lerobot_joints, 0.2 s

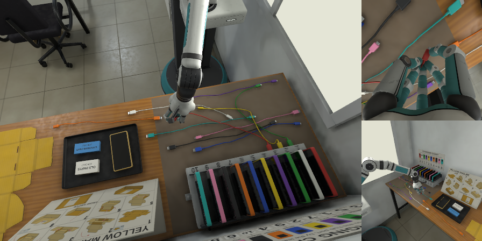R joints 20 37 85 -11 51 168, 650 -252 868, 6 -18 -98, -100 2 -7, 3, tips 0 -11 146, 37 -12 146, 11 6 147, 0 5 149, -7 -3 151. Torso joints 574. Base. Camera 977 -294 1599, -38 6 -92, 20 98 -2
{"j1.pos": 19.8, "j2.pos": 37.5, "j3.pos": 84.5, "j4.pos": -11.0, "j5.pos": 51.5, "j6.pos": 167.8, "grip.pos": 2, "thumb_x.pos": 0.0, "thumb_y.pos": -11.1, "thumb_z.pos": 146.3, "index_x.pos": 36.8, "index_y.pos": -11.8, "index_z.pos": 146.4, "middle_x.pos": 10.6, "middle_y.pos": 5.6, "middle_z.pos": 147.2, "ring_x.pos": -0.2, "ring_y.pos": 4.8, "ring_z.pos": 149.2, "little_x.pos": -6.9, "little_y.pos": -3.1, "little_z.pos": 150.6, "t1.pos": 573.8, "forward.pos": 0.0, "left.pos": 0.0, "turn_left.pos": 0.0}

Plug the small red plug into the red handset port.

{"j1.pos": 19.6, "j2.pos": 37.1, "j3.pos": 84.9, "j4.pos": -11.9, "j5.pos": 51.1, "j6.pos": 168.0, "grip.pos": 0, "thumb_x.pos": 0.0, "thumb_y.pos": -5.6, "thumb_z.pos": 143.1, "index_x.pos": 28.8, "index_y.pos": -9.4, "index_z.pos": 143.4, "middle_x.pos": -0.5, "middle_y.pos": -0.6, "middle_z.pos": 140.5, "ring_x.pos": 4.9, "ring_y.pos": -6.5, "ring_z.pos": 143.1, "little_x.pos": 7.0, "little_y.pos": 1.9, "little_z.pos": 142.6, "t1.pos": 573.8, "forward.pos": 0.0, "left.pos": 0.1, "turn_left.pos": 0.0}
